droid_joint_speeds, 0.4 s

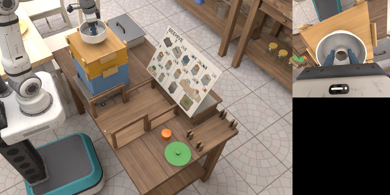R joints -22 4 112 0 64 29, 446 154 410, 0 0 -100, 12 99 0, 43. Torso joints 520. Base. Camera 226 -966 1288, 25 56 -79, 91 -42 0

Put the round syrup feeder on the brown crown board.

[0.00, 0.04, 0.06, 0.00, -0.10, -0.03, 0.71, 0.000, 0.000, 0.000, 0.000]
